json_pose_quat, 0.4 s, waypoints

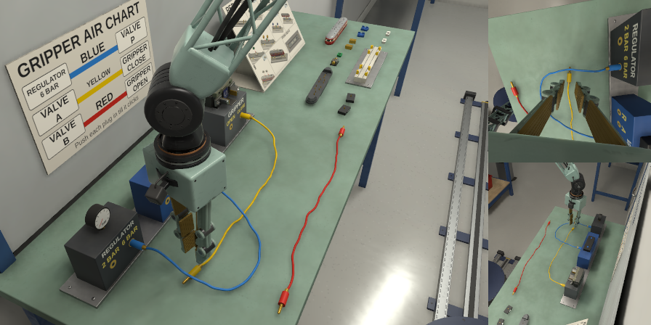R 759 -355 77, -1 0 -100, 38 -92 0, 30. Base. Camera 916 181 750, -34 -69 -64, -90 44 0
{"arm": {"position": [0.759, -0.355, 0.077], "rotation": [0.000, 0.981, 0.196, -0.007], "gripper": 0.030}, "base": [0.000, 0.000, 0.000]}

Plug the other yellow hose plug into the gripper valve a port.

{"arm": {"position": [0.763, -0.352, 0.025], "rotation": [-0.002, 0.971, 0.238, 0.002]}}
